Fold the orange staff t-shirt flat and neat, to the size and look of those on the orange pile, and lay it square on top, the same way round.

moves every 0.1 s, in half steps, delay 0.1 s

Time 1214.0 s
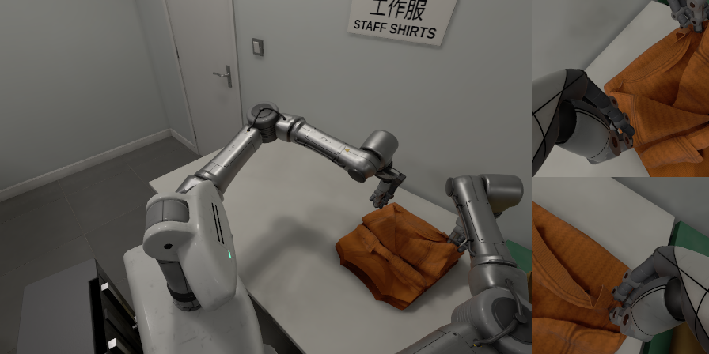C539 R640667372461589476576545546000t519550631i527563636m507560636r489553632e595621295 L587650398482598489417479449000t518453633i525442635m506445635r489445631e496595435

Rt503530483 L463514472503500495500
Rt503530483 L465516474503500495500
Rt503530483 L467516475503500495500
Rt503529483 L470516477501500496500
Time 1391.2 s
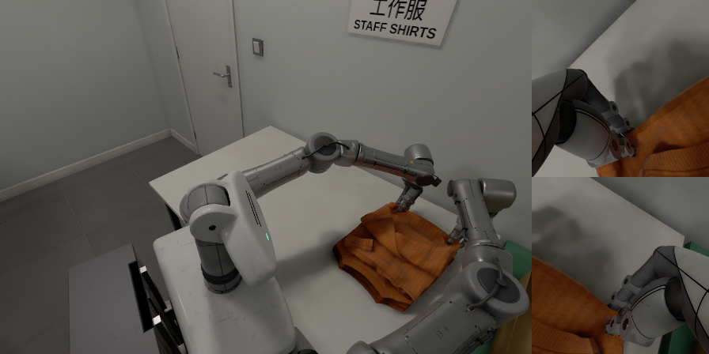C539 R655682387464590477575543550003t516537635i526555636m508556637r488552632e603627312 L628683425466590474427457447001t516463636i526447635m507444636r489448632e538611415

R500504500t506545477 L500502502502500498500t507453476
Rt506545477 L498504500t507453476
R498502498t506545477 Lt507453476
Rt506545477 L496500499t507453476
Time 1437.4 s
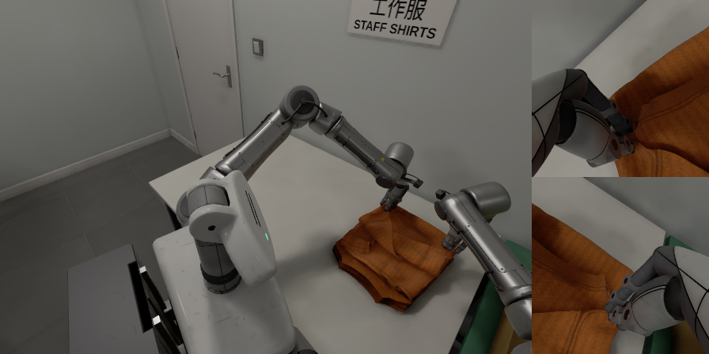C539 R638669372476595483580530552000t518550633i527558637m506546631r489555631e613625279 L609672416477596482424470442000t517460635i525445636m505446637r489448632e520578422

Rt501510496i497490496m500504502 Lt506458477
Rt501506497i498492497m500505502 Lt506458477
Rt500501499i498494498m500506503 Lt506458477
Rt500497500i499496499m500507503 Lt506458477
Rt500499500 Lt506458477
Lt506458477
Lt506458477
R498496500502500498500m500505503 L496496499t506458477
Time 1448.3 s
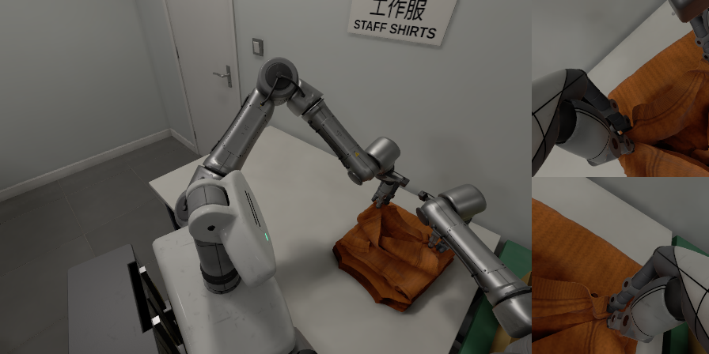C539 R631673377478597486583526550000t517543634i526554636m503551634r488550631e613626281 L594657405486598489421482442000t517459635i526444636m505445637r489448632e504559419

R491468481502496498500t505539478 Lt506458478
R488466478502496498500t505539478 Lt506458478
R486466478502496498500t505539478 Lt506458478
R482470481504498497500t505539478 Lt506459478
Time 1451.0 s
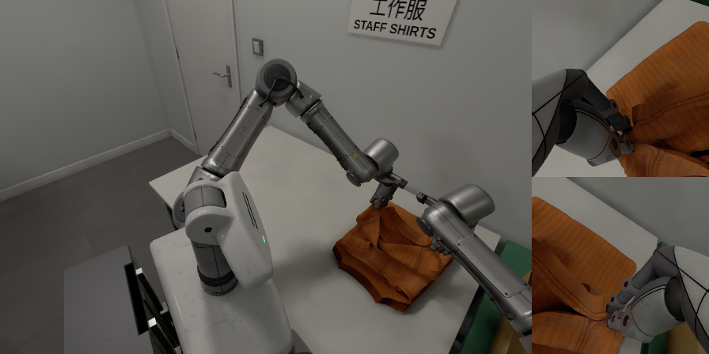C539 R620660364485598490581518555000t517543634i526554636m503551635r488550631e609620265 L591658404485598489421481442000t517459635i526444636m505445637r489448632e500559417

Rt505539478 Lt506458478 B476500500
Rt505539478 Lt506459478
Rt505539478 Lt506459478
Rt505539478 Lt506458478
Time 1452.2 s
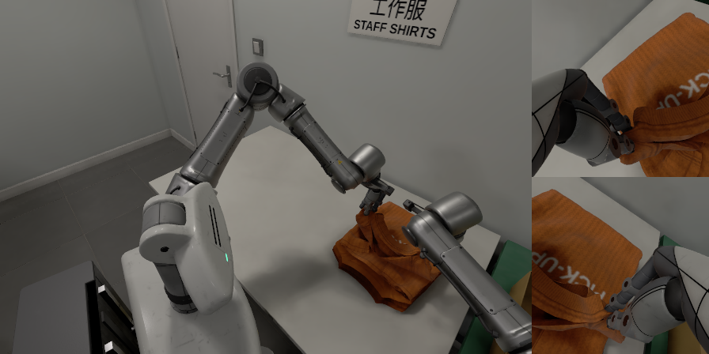C539 R610659358485598490581518556000t517543634i526554636m503551635r488550631e601620260 L582657398486599490421483442000t517459635i526444636m505445637r489448632e492559411

R496498499t505539478 L496498499t506459478
R495500495502500498500t505539478 L495502497502500498500t506459478
R492502491503500495500t505539478 L493504493503500495500t506459478
R490502488505498493500t505539478 L488504490505502495500t506458478e499506506
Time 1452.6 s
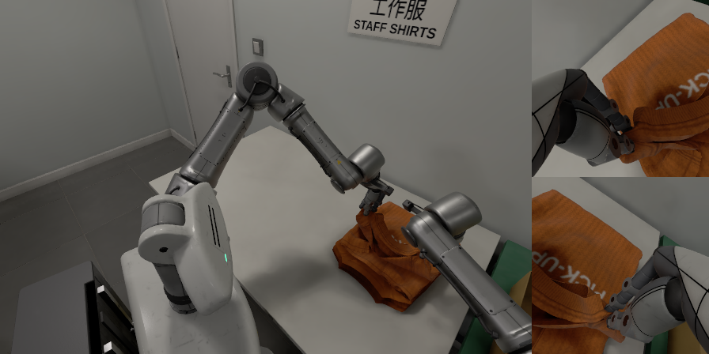C539 R610659357486599490581517556000t517543634i526554636m503551635r488550631e601620259 L581657397487599490420484442000t517459635i526444636m505445637r489448632e492559411

R488504488505498493500t505539478 L486504488505502493500t506458478e498510514
R485506486505498493500t505539478 L484506487505500493500t506459478e497514519
R487508486505500493500t505539478 L485510486505500491500t506459478e501514516
R487510484505500491500t505539478 L484512487505502491500t506459478e502514512
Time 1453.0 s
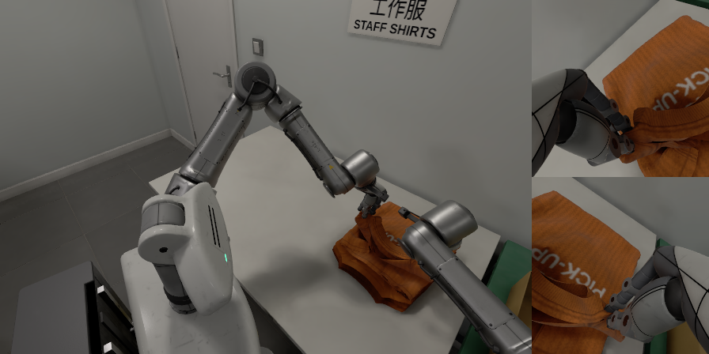C539 R608660355491599494581511557000t517543634i526554636m503551635r488550631e601621255 L579658395491599494419489442000t517459635i526444636m505445637r489448632e490560413

R485510486507498491500t505539478 L483512485505502491500t506458478
R484514487507498491500t505539478 L481514485507500491500t506458478
R485514486507500491500t505539478 L482518487507500493500t506459478
R485516486505500493500t505539478 L482520487505500493500t506459478
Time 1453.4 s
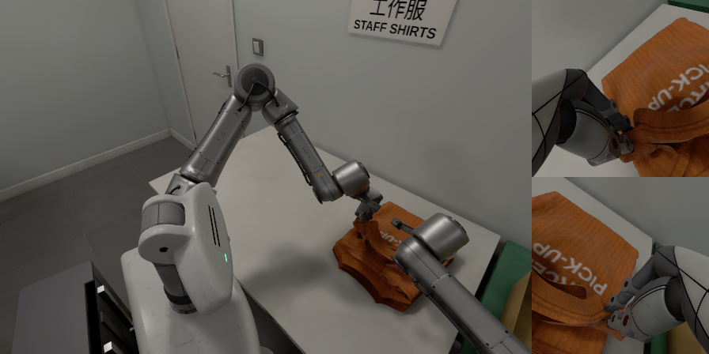C539 R606662352497600498581503558000t517543634i526554636m502551635r488550631e600624250 L577661392497600498419497442000t517459635i526444636m505445637r489448632e490561415

R488516488505500493500t505539478 L482520489505500493500t506459478
R488516490505500493500t505539478 L484518489505500491500t506459478
R488514490505500493500t505539478 L484516491505500493500t506459478
R490512491503500495500t505539478 L486516490503500495500t506459478
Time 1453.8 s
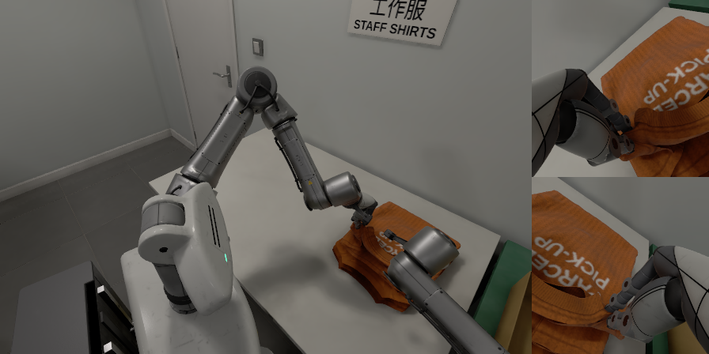C539 R604666350503600502581497558000t517543634i526554636m502551635r488550631e600627247 L574665390503600502419504442000t517459635i526444636m505445637r489448632e491564417

R491510493503500495500t505539478 L489512494501500496500t506459478
Rt505539478 L493506497t506459478
Rt505539478 Lt506459478
Rt505539478 Lt506459478
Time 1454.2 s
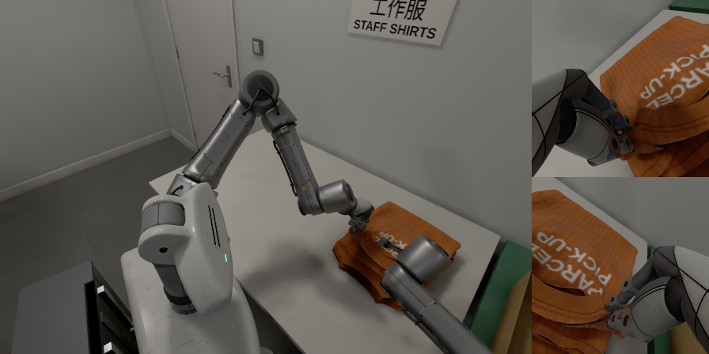C539 R603668348506600504581493558000t517543634i526554636m502551635r488550631e600630245 L572668389506600504419507442000t517459635i526444636m505445637r489448632e492566418

Rt505539478 Lt506459478
Rt505539478 Lt506459478
R496500499502500498500t505539478 L496502499504500497500t506459478e507502495
R493504497503500495500t505539478 L493506497505500495500t506459478e511506496
R493508493505500491500t505539478 L491510495507500493500t506459478e514514502
R493510493506500489500t505539478 L489514494507500491500t506459478e515520506
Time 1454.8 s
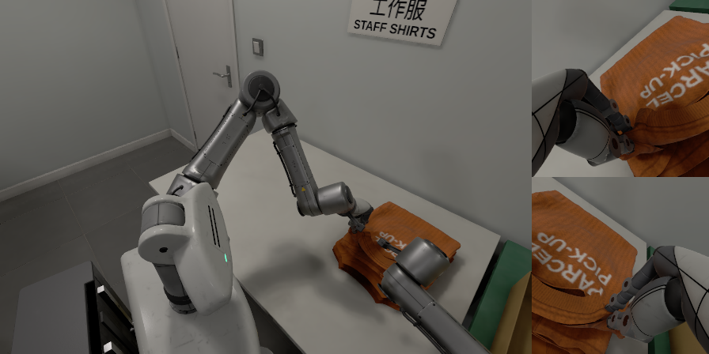C539 R602669348507600505581491558000t517543634i526554636m502551635r488550631e600631244 L572668389507600506419509442000t517459635i526444636m505445637r489448632e493566418

R491512493508500488500t505539478 L488518492508500488500t506459478e518528509
R489512494510500488500t505539478 L488516492508500486500t506459478e518536513
R490512491510500488500t505539478 L488516492510500486500t506459478e521542517
R488512492510500486500t505539478 L489516494510500486500t506459478e523544514
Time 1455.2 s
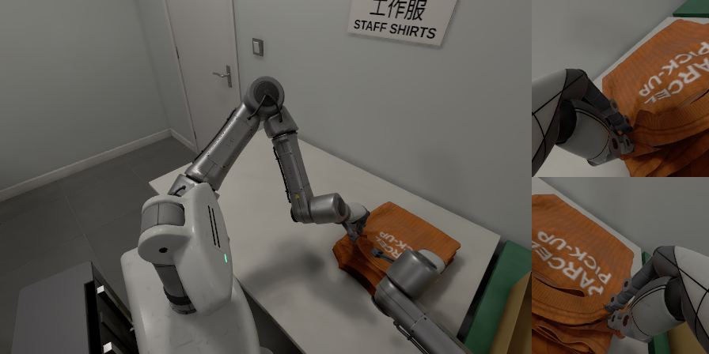C539 R601671347515598511580481557000t517543634i526554636m502551635r488550631e599635242 L570672387515598511420518443000t517459635i526444636m505445637r489448632e496571420

R490514491510500486500t505539478 L489520494510500486500t506459478e525546514
R489514494510500486500t505539478 L489518494510500486500t506459478e524548512
R491514493510500486500t505539478 L489518494510500486500t506459478e524548510
R491514493508500486500t505539478 L491516493510500486500t506459478e524548508
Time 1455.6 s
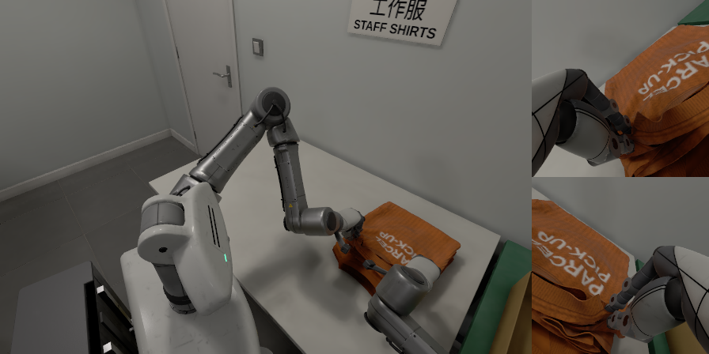C539 R600674346524595518578470555000t517543634i526554636m502551635r488550631e598641239 L569675386524595518422530445000t517459635i526444636m505445637r489448632e500580422

R491510495508500488500t505539478 L491514493508500488500t506459478e520548509
R491510497509500490500t505539478 L491512495506500489500t506459478e516546509
R493510497507500491500t505539478 L493512495507500491500t506459478e514542512
R493506497505500491500t505539478 L493510497505500493500t506459478e512538508
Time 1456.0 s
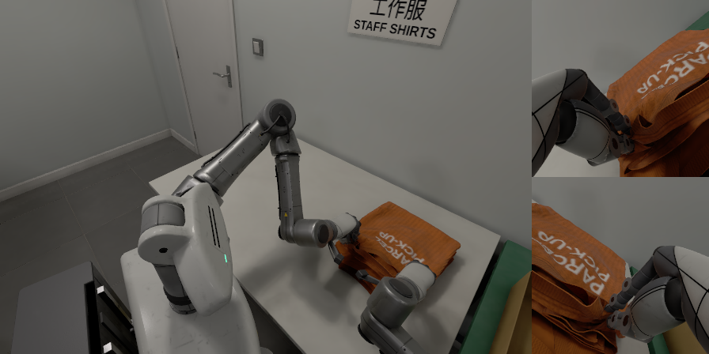C539 R599676345532592523575460553000t517543634i526554636m502551635r488550631e596646237 L568678385532592523425540447000t517459635i526444636m505445637r489448632e504589424

R495502497t505539478 L495504497503500495500t506459478e505524507
Rt505539478 Lt506459478
Rt505539478 Lt506459478
R498498500t505539478 L498500500t506459478
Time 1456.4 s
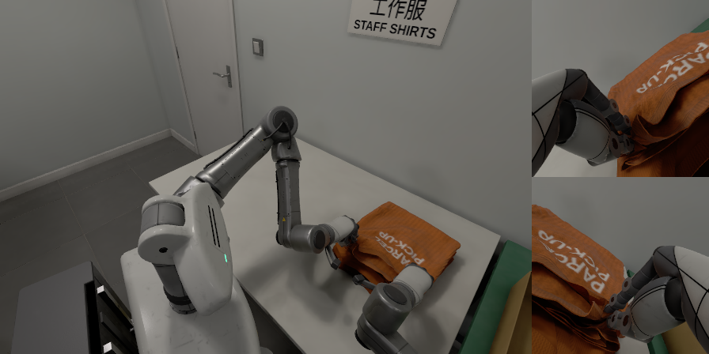C539 R598678345536590525573456552000t517543634i526554636m502551635r488550631e596649237 L567679385535590526427544448000t517459635i526444636m505445637r489448632e506594425

Rt505539478 Lt506459478
Rt505539478 Lt506459478
Rt505539478 Lt506459478
Rt505539478 L498500502t506459478
Rt505539478 Lt506459478
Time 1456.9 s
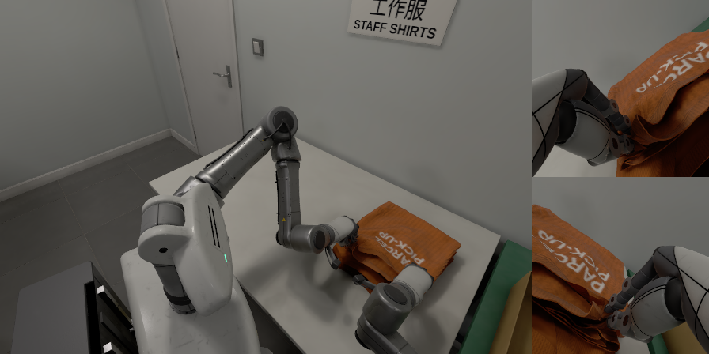C539 R598678345536590525573456552000t517543634i526554636m502551635r488550631e596648237 L567680385535590526427544448000t517459635i526444636m505445637r489448632e506594425

Rt505539478 Lt506459478
Rt505539478 Lt506459478
Rt505539478 Lt506459478
Rt505539478 L498500498t506459478
Rt505539478 L496500499t506459478e499514506
R498500498t505539478 L493500497t506459478e498522511
R497500496t505539478 L493500497t506459478e496524513
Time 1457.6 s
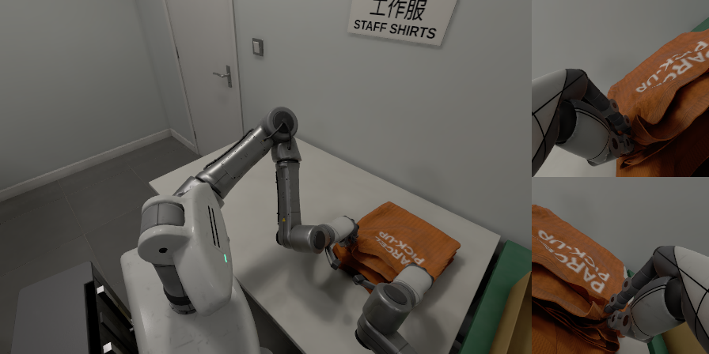C539 R598678345536590525573456552000t517543634i526554636m502551635r488550631e596648237 L567680385535590526427544448000t517459635i526444636m505445637r489448632e506595426

R497500494t505539478 L493502495t506459478e498522513
R495500495t505539478 L493502493t506459478
R495500495t505539478 L493502493t506459478
R497500494500500502500t505539478 L493502493498500500500t506459478
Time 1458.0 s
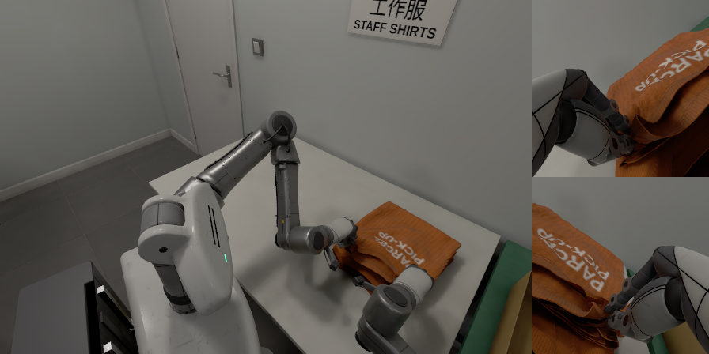C539 R598678344536590525573457552000t517543634i526554636m502551635r488550631e595649236 L566680384535590526427544448000t517459635i526444636m505445637r489448632e505599428

R497500496t505539478 L491502495t506459478
R497500496t505539478 L491502495t506459478
R495500497t505539478 L493502497t506459478
R497500496t505539478 L495502497500500502500t506459478
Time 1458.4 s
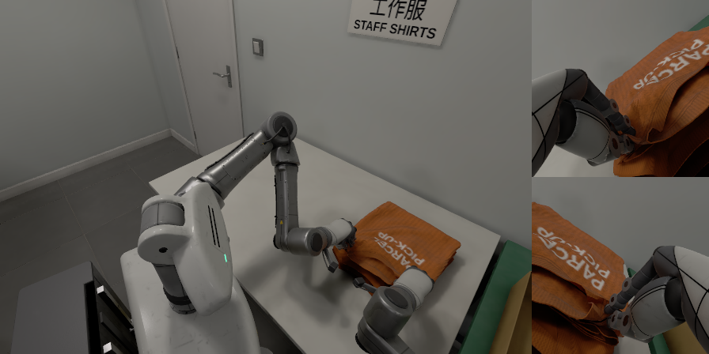C539 R598678343535590525574457552000t517543634i526554636m502551635r488550631e595649235 L565681383535590525427543447000t517459635i526444636m505445637r489448632e506600428

R497500496t505539478 L495500497t506459478
Rt505539478 Lt506459478
Rt505539478 Lt506459478
Rt505539478 Lt506459478
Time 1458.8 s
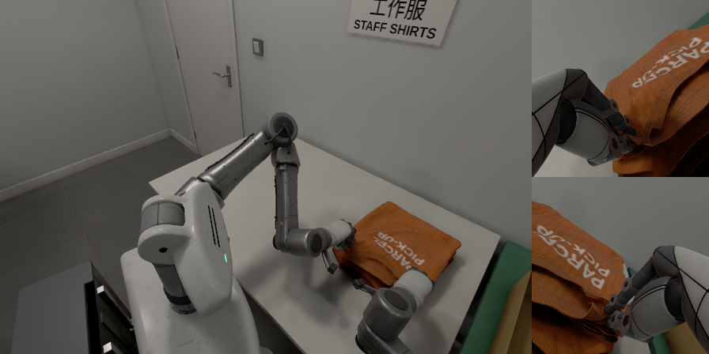C539 R598679342535590525574457552000t517543634i526554636m502551635r488550631e595649234 L565681383534591525426542448000t517459635i526444636m505445637r489448632e506600427

Rt505539478 Lt506459478
Rt505539478 Lt506459478
R498498500498500500500t504534482i493481490m503492495r500505501 Lt504464482i495519491m500512493r500497500
R496498499t500510494i498501498m503508500r499519503 L496500499498500500500t500488493i499497499m502493498r500487501
R496498499498500502500t496481500i501526502m502528502r499533502 Lt497517499i500477500m502478500r500467502
R494498499498500502500t495468501i500529500m502535502r500532501 L496498499498500502500t495530500i501471500m501471501r500470500
R496498499498500502500t494465501i499525499m502530499r501519498 L496498499498500502500t494535501i499475499m501477499r500481499
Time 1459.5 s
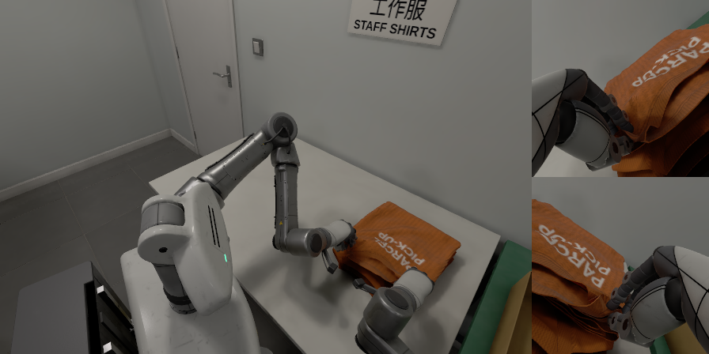C539 R598679342534591524574459553013t517538633i527567637m505568636r488574634e595648234 L564682382534591524426542447014t517462633i525432636m506432636r489427634e506600428

R494498499498500502500t497482500i498516498m501514498r501509498 L494498499496500503500t497519500i499485499m500484498r500490498
R494498499496500503500t499495499i498507499r501504498 L494498499496500503500t499505499m501493498
R494498499497500505500t500501500m500500501r500503499 L494498499497500505500t500498500i500498500m500497500
R494498499497500505500e504486501
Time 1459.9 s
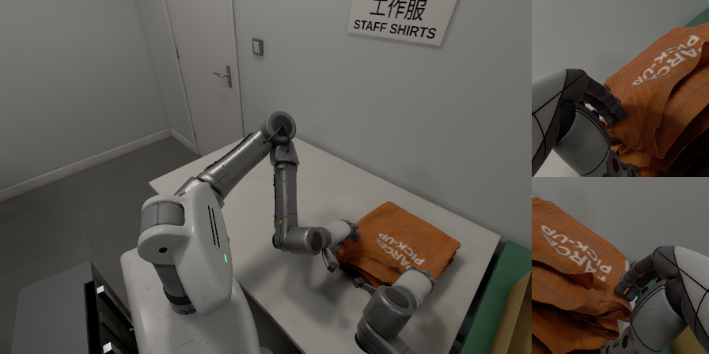C539 R597679342532592522575461553060t512512634i525588635m506589635r489588631e595648234 L564682382532592522425539446060t512488634i524412635m507411635r489412632e505599428

R495498497496500503500m500499500 L495498497499500504500
R493498497496500503500 L495498497497500505500
R493498497497500505500 L493498497
R494498499497500505500 L494500499496500503500
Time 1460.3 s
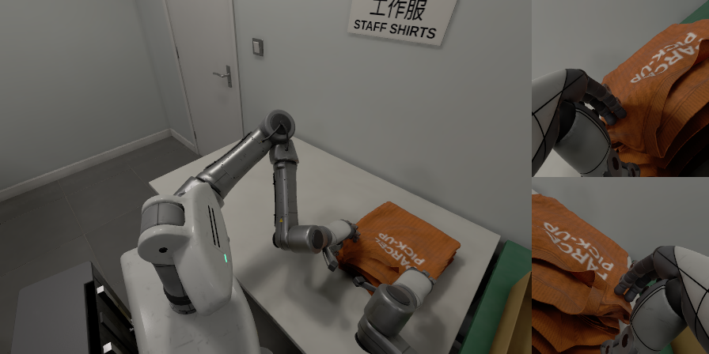C539 R596679341529593520576464554059t512513634i525588635m507588635r489589631e596646235 L563682381529593521424536446059t513487634i524412635m506412635r489411632e504598428

R494498499497500505500 L494500499497500505500e496492501
R493498497497500505500 L494498499497500505500e496490499
L493498497496500503500
R493498497496500503500 L495498497496500503500
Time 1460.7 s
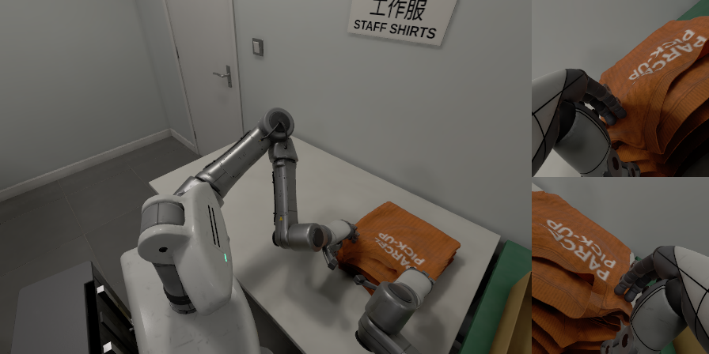C539 R595679340526595518577468555059t512513634i525588635m507588635r489589631e596644235 L562682381526595519423532445058t513487634i524412635m506412635r489411632e503597429

R494498499496500503500 L496498499
R494498499497500505500 L496498499499500504500
hold
R496498499498500502500 L496498499498500502500
